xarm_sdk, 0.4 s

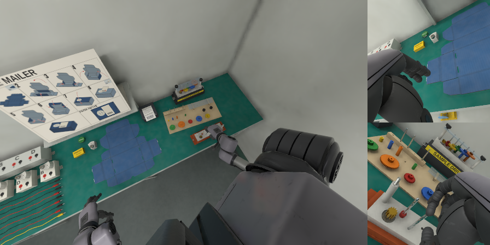R 227 -340 892, 10 -5 -99, 92 -38 11, 7, tips 15 31 108, 22 61 107, 5 44 74, -11 40 66, -27 38 59. L 382 347 1005, 0 0 -100, -100 0 0, 96, tips 15 12 123, 26 -105 124, 5 -106 125, -16 -106 122, -40 -102 103. Base. Camera 198 -42 1728, 24 -27 -93, -74 -67 0
right.set_servo_cartesian([226.6, -340.3, 891.6, 173.5, 0.2, 67.3])
right.set_gripper_position(60)
right.move_thumb(15.2, 30.6, 108.1)
right.move_index(22.2, 61.2, 107.3)
right.move_middle(5.0, 43.6, 74.1)
right.move_ring(-11.3, 40.1, 66.0)
right.move_little(-27.1, 37.7, 59.2)
left.set_servo_cartesian([381.6, 346.9, 1005.0, -180.0, 0.0, -90.0])
left.set_gripper_position(850)
left.move_thumb(15.0, 12.0, 123.1)
left.move_index(25.9, -105.4, 124.4)
left.move_middle(5.0, -106.2, 125.3)
left.move_ring(-16.1, -106.3, 121.7)
left.move_little(-39.7, -102.0, 103.2)
base.move(0.0, 0.0, 0.0)

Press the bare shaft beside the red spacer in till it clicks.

right.set_servo_cartesian([224.1, -340.2, 883.1, 173.7, 0.3, 67.3])
right.set_gripper_position(74)
right.move_thumb(15.1, 30.0, 108.1)
right.move_index(22.2, 64.5, 111.3)
right.move_middle(5.0, 43.5, 73.8)
right.move_ring(-11.3, 40.0, 66.2)
right.move_little(-27.2, 37.5, 59.1)
left.set_servo_cartesian([381.3, 347.3, 1004.9, -180.0, 0.0, -90.0])
